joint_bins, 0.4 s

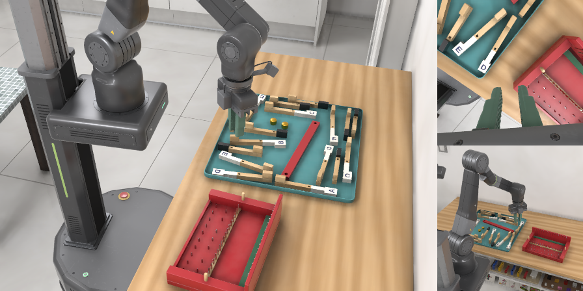R joints 21 30 95 0 55 -60, 449 -216 212, 0 0 -100, 64 -77 0, 20. Torso joints 483. Base. Camera 610 -1197 965, -16 76 -63, 98 20 -1

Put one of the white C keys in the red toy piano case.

95 153 107 127 124 122 47 128 128 128 128
